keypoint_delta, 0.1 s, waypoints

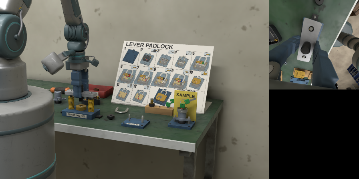R -219 425 1581, 1 100 0, -36 1 -93, 41. Base. Camera 518, 0 25 97, 100 -1 0

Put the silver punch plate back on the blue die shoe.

R501505500495501492503500509
